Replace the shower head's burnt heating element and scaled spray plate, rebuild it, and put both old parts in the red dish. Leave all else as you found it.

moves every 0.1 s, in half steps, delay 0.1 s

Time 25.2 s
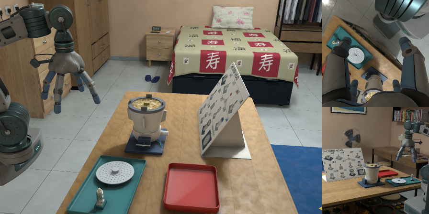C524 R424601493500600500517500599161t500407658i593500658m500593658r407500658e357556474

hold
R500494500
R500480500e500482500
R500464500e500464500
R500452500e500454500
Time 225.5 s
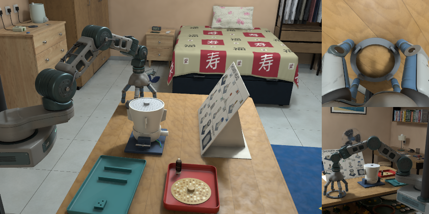C524 R473661625500600500490500401152t500414658i585500657m500585657r415500658e434568571

hold
hold
Rt500512500i488500500m500488500r511500500
hold
Rt500511500i488500500m500488500r510500500
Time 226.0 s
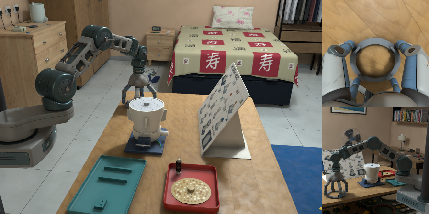C524 R473662625500600500490500401135t500424658i577500658m500577658r423500658e434568571

Rt500509500i490500500m500490500r510500500
Rt500513501i480500501m500480501r519500501
Rt500527500i457500498m500457498r541500498
Rt500540496i439500489m500439489r559500490
hold
R500494500
R500484498
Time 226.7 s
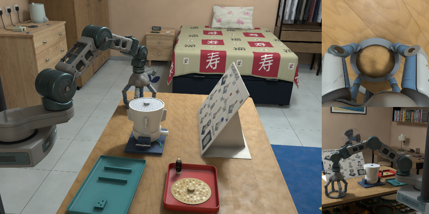C524 R473661625500600500490500401127t500428657i573500658m500573658r427500658e434568571

R502466491
R503448481
R505434462e497464455
R508428440
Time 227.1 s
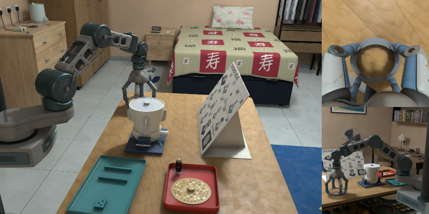C524 R473653622501600500490500401127t500428657i573500658m500573658r427500658e433562565

R512426423
R511424419
R511424419
R513424417
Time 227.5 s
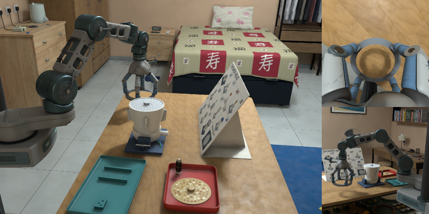C524 R475637607501600500490501401127t500428657i573500658m500573658r427500658e431551550

R513424417
R511424417
R513426417
R514428414
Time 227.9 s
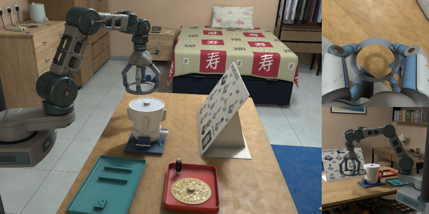C524 R478622589501600501490501400127t500428657i573500658m500573658r427500658e427544536

R515438408
R515454402
R516474395
R517488391
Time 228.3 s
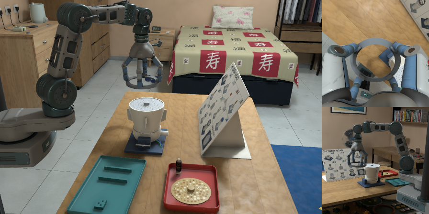C524 R481610570501600501490501400127t500428657i573500658m500573658r427500658e424540523

R516496389
R516498389
R516504395
R515512408e496500451
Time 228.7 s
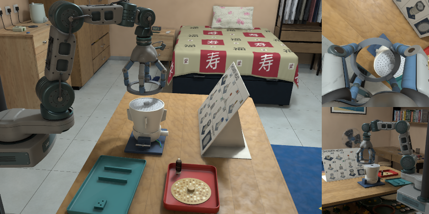C524 R484609546501600500490500401127t500428657i573500658m500573658r427500658e420538510

R510522432
R505530462
R503530487
R501520498
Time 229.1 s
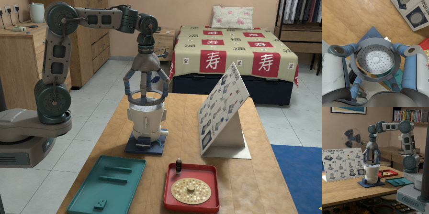C524 R486614534500600500490500401127t500428657i573500658m500573658r427500658e421539505

R500508498
R498504500
hold
hold
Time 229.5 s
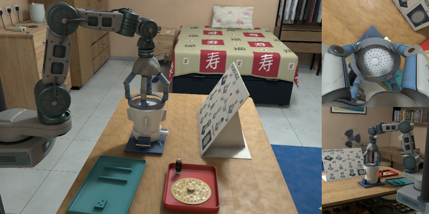C524 R486616534500600500490500401127t500428657i573500658m500573658r427500658e421539505

hold
hold
R500504500
R500508500499500502500
R500510500
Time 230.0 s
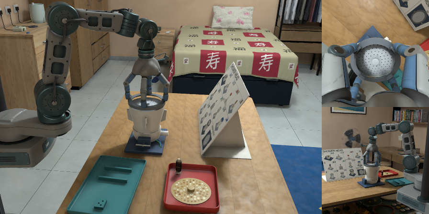C524 R486617534500600500490500401127t500428657i573500658m500573658r427500658e421539506

R500508500500500500500m501440489
R500508500m501440489
R500508498m501440489
R500508500m501440489
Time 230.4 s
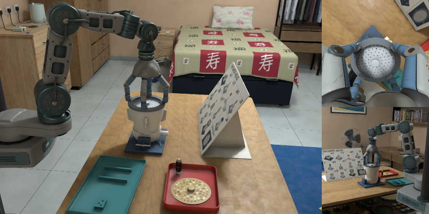C524 R486619534500600500490499401127t500428657i573500658m500573658r427500658e422539506

R500506500m501440489
R500504500m501440489
Rm502440489
Rm502440489
Rm502440489
Rm502440489
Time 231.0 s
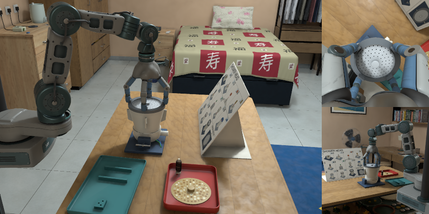C524 R486620534500600500490500401127t500428657i573500658m500573658r427500658e422539506

R500504500m502440489
R500508500m502440489
R500514500m502440489
R500518500m502440489
R500522500m502440489r558501490
R500524500
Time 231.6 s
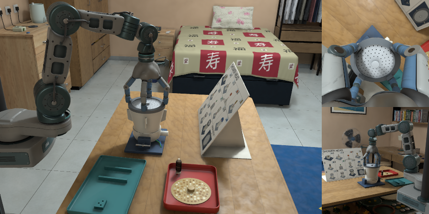C524 R486621534500600500490500401127t500428657i573500658m500573658r427500658e422539506

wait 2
R500518500
R500512500
R500504498
R500500498
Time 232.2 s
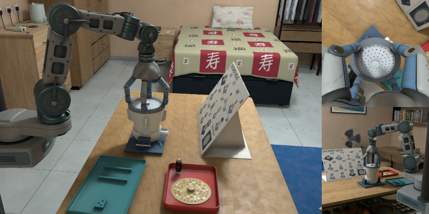C524 R486620534500600500490500401127t500428657i573500658m500573658r427500658e422539506

R500498500
R500496500
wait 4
R500494500t500520500i469500499m500469499r530500499
Rt500499500i501500500m500499500r501500500
R500492500t500498500i502500500m500502500r498500500
R500490500t500496500i504500500m500504500r496500500
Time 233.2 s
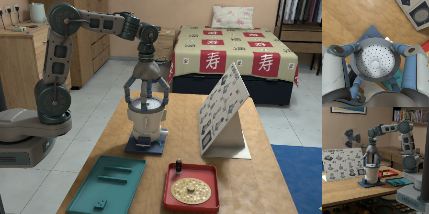C524 R486620534500600500490500401131t500425657i575500657m500575657r425500658e422539506

R500484498t500490500i510500500m500510500r490500500
R500478498t500480499i519500499m500520499r480500499
R498460500t500485500i515500500m500515500r484500500
R496444499r492500499
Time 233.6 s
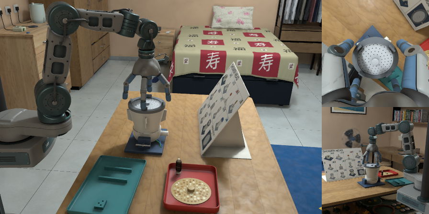C524 R486614534500600500490500401161t500407657i592500657m500593657r408500658e420538506

R481430497m500501500r499500500
R465422492
R450430490
R444444489
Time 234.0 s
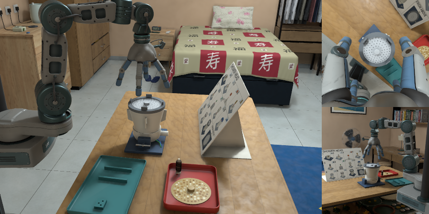C524 R479599532500600500490500401161t500406657i594500658m500593657r407500658e413537503

R453460491
R468472494
R481486497
R489494497
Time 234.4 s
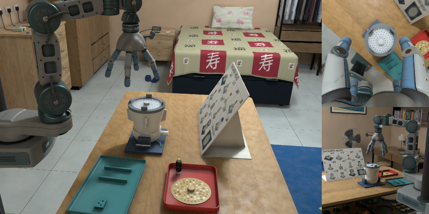C524 R472593531500600500490500401161t500406657i594500658m500593657r407500658e407537501

hold
hold
R502500500500500500500
hold
